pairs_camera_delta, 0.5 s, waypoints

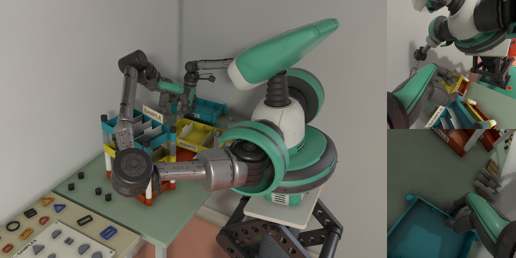R -7 -77 1881, 16 60 78, -47 74 -48, 8, tips 15 34 124, 23 56 125, 6 57 125, -10 40 61, -21 40 55. L -58 -45 1246, 4 81 59, -91 27 -31, 24, tips 15 -28 124, 24 -66 125, 6 -66 125, -10 -40 66, -21 -40 59. Base. Camera 978, 3 -84 -53

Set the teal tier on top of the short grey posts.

R: position x=+3 y=-83 z=-58 rotation rx=+0.6 ry=+0.0 rz=+0.0 grip=-8 thumb thumb_x=+1 thumb_y=+17 thumb_z=-6 index index_x=-1 index_y=-8 index_z=-3 middle middle_x=+0 middle_y=-7 middle_z=-3 ring ring_x=+0 ring_y=+1 ring_z=-4 little little_x=+0 little_y=+0 little_z=-2 | L: position x=+0 y=+0 z=-1 rotation rx=+0.1 ry=+0.0 rz=+0.0 thumb thumb_x=+0 thumb_y=+0 thumb_z=+0 index index_x=+0 index_y=+0 index_z=+0 middle middle_x=+0 middle_y=+0 middle_z=+0 ring ring_x=+0 ring_y=+0 ring_z=+0 little little_x=+0 little_y=+0 little_z=+0 | base forward=+0 left=+0 turn_left=+0.0
